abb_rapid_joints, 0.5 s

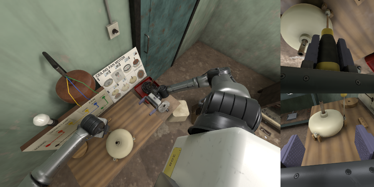R joints -20 60 -28 106 -24 47 -129, 277 -254 1002, 26 96 -9, 97 -26 0, 92. L joints 71 16 -103 101 -112 76 112, 418 -4 1017, 0 0 -100, 38 -92 0, 29. Torso joints 548. Base. Camera 193 -52 1676, 23 -37 -90, -85 -53 0
T_ROB_R: MoveAbsJ [-19.5,59.6,-28.1,106.3,-24.1,46.7,-128.9], vmax, fine, tool0;
T_ROB_R: g_MoveTo 92.2;
T_ROB_L: MoveAbsJ [71.2,16.0,-103.3,100.6,-111.6,76.0,111.9], vmax, fine, tool0;
T_ROB_L: g_MoveTo 28.9;
Set_torso [547.8];
Set_base [0.0,0.0,0.0];

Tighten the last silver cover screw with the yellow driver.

T_ROB_R: MoveAbsJ [-19.8,59.9,-28.0,106.7,-23.9,46.5,-128.9], vmax, fine, tool0;
T_ROB_L: MoveAbsJ [75.9,14.9,-109.5,101.1,-109.0,71.1,64.9], vmax, fine, tool0;
T_ROB_L: g_MoveTo 0.0;
Set_torso [545.8];
